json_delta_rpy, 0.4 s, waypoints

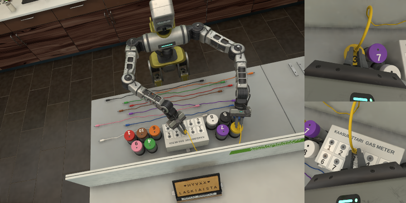R 652 -13 129, 52 34 -78, 55 -83 0, 12. L 686 311 128, 59 -16 -79, -25 -97 0, 12. Base. Camera 1112 -72 1351, -50 -7 -86, 14 98 -17

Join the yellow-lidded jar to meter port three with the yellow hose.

{"right": {"position": {"x": 3.4, "y": -4.5, "z": -38.0}, "rotation": {"roll": -1.6, "pitch": 2.9, "yaw": -0.3}, "grip": 0.00}, "left": {"position": {"x": 2.3, "y": 1.7, "z": -36.0}, "rotation": {"roll": 0.9, "pitch": 3.5, "yaw": 0.5}, "grip": 0.00}, "base": {"forward": -0.2, "left": 0.0, "turn_left": 0.0}}
